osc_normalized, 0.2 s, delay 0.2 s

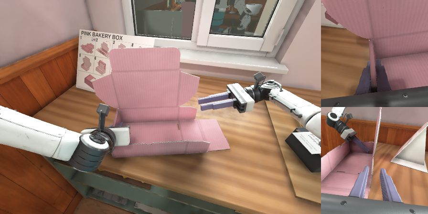R 582 -216 81, 3 98 -21, 100 -4 -3, 30. L 543 120 29, 81 -2 -59, -2 -100 0, 9. Base. Camera 153 -8 455, 75 -7 -66, -9 -100 0

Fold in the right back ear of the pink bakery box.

[0.034, 0.098, -0.119, -0.188, 0.006, -0.104, 1.00, 0.000, 0.000, 0.000, 0.000, 0.000, 0.000, 1.00, 0.000, 0.000, 0.000]
